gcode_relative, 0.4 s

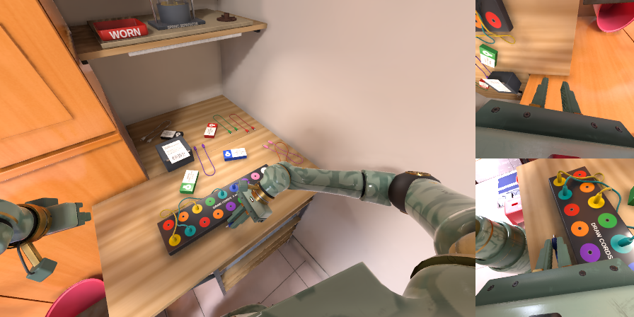R 368 -98 39, -10 72 -69, 99 15 2, 11. L 449 272 170, 50 0 -87, 0 100 0, 26. Base. Head -20 47. Camera 136 -28 590, 64 -24 -73, -34 -94 0

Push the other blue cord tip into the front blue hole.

T1 G91 G1 X17.6 Y-32.4 Z45.4 A-19.8 B-2.7 C-9.8 S0.0
